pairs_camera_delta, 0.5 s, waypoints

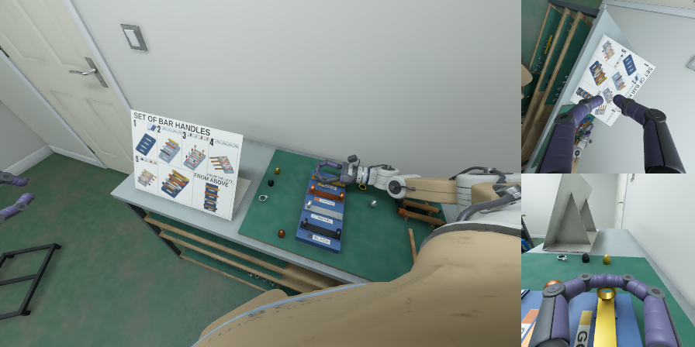R 201 -15 718, -92 -13 37, 34 -71 61, 0, tips 0 -8 127, 0 3 127. L -439 31 346, 22 -10 97, -33 -94 -2, 14, tips 0 16 146, 0 -15 147. Base. Head -26 49. Camera 1411, 0 -66 -75

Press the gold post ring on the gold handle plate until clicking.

R: position x=+1 y=-8 z=-9 rotation rx=-0.7 ry=+0.1 rz=+0.0 grip=+22 thumb thumb_x=+0 thumb_y=-11 thumb_z=+4 index index_x=+0 index_y=+15 index_z=+4 | L: position x=+2 y=-2 z=+1 rotation rx=-0.1 ry=+0.0 rz=+0.0 grip=-1 thumb thumb_x=+0 thumb_y=+0 thumb_z=+0 index index_x=+0 index_y=+0 index_z=+0 | base forward=+0 left=+0 turn_left=+0.0
